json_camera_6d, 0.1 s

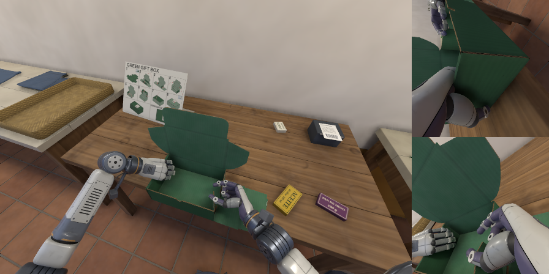R 31 189 554, -93 -7 36, 32 -64 70, 18, tips 19 23 124, 16 70 125, 6 44 72, -10 41 64, -21 39 58. L -172 151 671, 15 18 97, -96 -21 19, 10, tips 16 -36 124, 21 -60 124, 4 -62 124, -12 -59 122, -27 -60 109. Base. Head -7 45. Camera 603, 0 -71 -70
{"right": {"position": [0.031, 0.189, 0.554], "rotation": [-0.179, -0.767, -0.616, 0.318, -0.638, 0.702], "gripper": 0.018, "thumb": [0.019, 0.023, 0.124], "index": [0.016, 0.070, 0.125], "middle": [0.006, 0.044, 0.072], "ring": [-0.010, 0.041, 0.064], "little": [-0.021, 0.039, 0.058]}, "left": {"position": [-0.172, 0.151, 0.671], "rotation": [-0.236, 0.962, -0.138, -0.960, -0.209, 0.189], "gripper": 0.010, "thumb": [0.016, -0.036, 0.124], "index": [0.021, -0.060, 0.124], "middle": [0.004, -0.062, 0.124], "ring": [-0.012, -0.059, 0.122], "little": [-0.027, -0.060, 0.109]}, "base": [0.000, 0.000, 0.000], "head": [-0.125, 0.781]}

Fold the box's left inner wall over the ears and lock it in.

{"right": {"position": [0.020, 0.185, 0.555], "rotation": [-0.183, -0.768, -0.614, 0.316, -0.637, 0.703], "gripper": 0.023, "thumb": [0.015, 0.021, 0.124], "index": [0.015, 0.073, 0.126], "middle": [0.006, 0.044, 0.072], "ring": [-0.010, 0.041, 0.064], "little": [-0.021, 0.039, 0.058]}, "left": {"position": [-0.172, 0.154, 0.674], "rotation": [-0.237, 0.964, -0.121, -0.958, -0.211, 0.196], "gripper": 0.007, "thumb": [0.015, -0.041, 0.123], "index": [0.021, -0.060, 0.124], "middle": [0.004, -0.062, 0.124], "ring": [-0.012, -0.059, 0.121], "little": [-0.027, -0.060, 0.109]}, "base": [0.000, 0.000, 0.000], "head": [-0.125, 0.780]}
